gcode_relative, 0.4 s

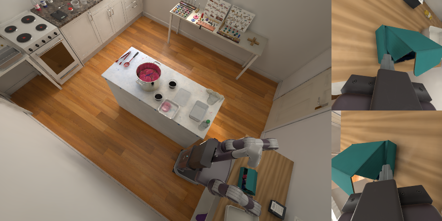R 463 -97 113, 31 56 -77, 31 -82 -48, 0. L 416 190 126, 45 -49 -74, -19 -87 46, 0. Base. Camera -472 -309 1635, -11 39 -91, 89 44 8

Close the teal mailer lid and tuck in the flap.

T1 G91 G1 X66.6 Y-0.4 Z12.7 A-16.0 B4.0 C24.4 S0.0
T2 G91 G1 X-10.4 Y-5.2 Z59.2 A28.3 B1.1 C-15.0 S0.0
